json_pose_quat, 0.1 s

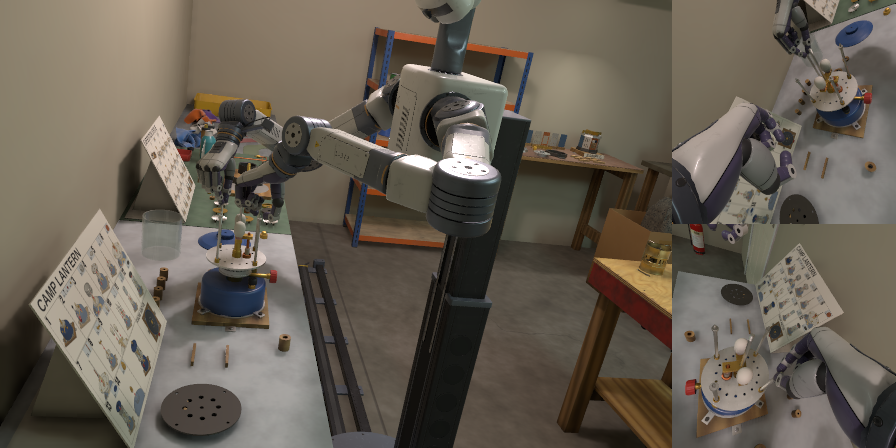R 520 -41 1086, -16 13 -98, 58 82 1, 0, tips 15 40 124, 17 55 125, 7 44 70, -10 40 63, -21 39 56. L 444 216 1134, 0 1 -100, -71 71 0, 6, tips 18 -32 106, 18 -62 108, 7 -43 74, -10 -40 66, -22 -39 60. Base. Camera 513 1325 1538, -19 -92 -33, -98 14 15
{"right": {"position": [0.520, -0.041, 1.086], "rotation": [0.097, -0.301, -0.948, -0.035], "gripper": 0.000, "thumb": [0.015, 0.040, 0.124], "index": [0.017, 0.055, 0.125], "middle": [0.007, 0.044, 0.070], "ring": [-0.010, 0.040, 0.063], "little": [-0.021, 0.039, 0.056]}, "left": {"position": [0.444, 0.216, 1.134], "rotation": [0.002, -0.382, 0.924, 0.003], "gripper": 0.006, "thumb": [0.018, -0.032, 0.106], "index": [0.018, -0.062, 0.108], "middle": [0.007, -0.043, 0.074], "ring": [-0.010, -0.040, 0.066], "little": [-0.022, -0.039, 0.060]}, "base": [0.000, 0.000, 0.000]}

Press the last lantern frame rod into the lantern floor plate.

{"right": {"position": [0.519, -0.042, 1.073], "rotation": [0.102, -0.301, -0.948, -0.032], "thumb": [0.016, 0.047, 0.122], "index": [0.018, 0.048, 0.123], "middle": [0.007, 0.044, 0.067], "ring": [-0.010, 0.040, 0.060], "little": [-0.021, 0.039, 0.055]}, "left": {"position": [0.445, 0.216, 1.133], "rotation": [0.001, -0.382, 0.924, 0.003], "thumb": [0.018, -0.031, 0.106], "middle": [0.006, -0.043, 0.074], "ring": [-0.010, -0.040, 0.065], "little": [-0.021, -0.039, 0.060]}}
